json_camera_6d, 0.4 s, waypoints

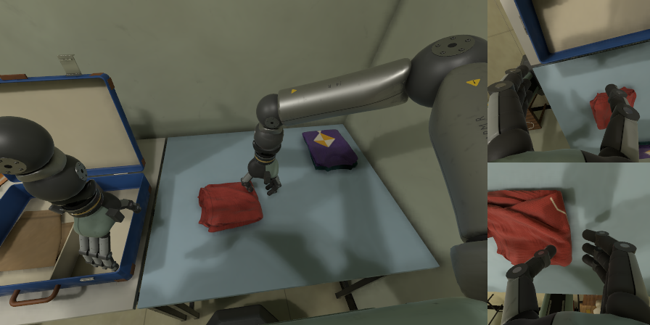R 53 84 700, -4 67 74, 98 -10 14, 41, tips 0 -30 144, 23 30 146, 0 30 146, -23 30 146. L -301 176 510, 0 66 75, 19 -74 64, 122, tips 0 71 145, 23 -69 147, 0 -69 147, -23 -69 147. Base. Head -7 49. Camera 1431, 0 -66 -75
{"right": {"position": [0.053, 0.084, 0.700], "rotation": [-0.167, -0.740, 0.652, 0.985, -0.096, 0.143], "gripper": 0.041, "thumb": [0.000, -0.030, 0.144], "index": [0.023, 0.030, 0.146], "middle": [0.000, 0.030, 0.146], "ring": [-0.023, 0.030, 0.146]}, "left": {"position": [-0.301, 0.176, 0.510], "rotation": [-0.982, -0.142, 0.121, 0.187, -0.741, 0.645], "gripper": 0.122, "thumb": [0.000, 0.071, 0.145], "index": [0.023, -0.069, 0.147], "middle": [0.000, -0.069, 0.147], "ring": [-0.023, -0.069, 0.147]}, "base": [0.000, 0.000, 0.000], "head": [-0.120, 0.851]}

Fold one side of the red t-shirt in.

{"right": {"position": [0.036, 0.097, 0.712], "rotation": [-0.190, -0.738, 0.648, 0.980, -0.102, 0.172], "gripper": 0.037, "thumb": [0.000, -0.028, 0.145], "index": [0.023, 0.026, 0.146], "middle": [0.000, 0.027, 0.146], "ring": [-0.023, 0.027, 0.146]}, "left": {"position": [-0.301, 0.176, 0.510], "rotation": [-0.982, -0.142, 0.121, 0.187, -0.741, 0.645], "gripper": 0.123, "thumb": [0.000, 0.071, 0.145], "index": [0.023, -0.068, 0.147], "middle": [0.000, -0.069, 0.147], "ring": [-0.023, -0.068, 0.147]}, "base": [0.000, 0.000, 0.000], "head": [-0.119, 0.849]}
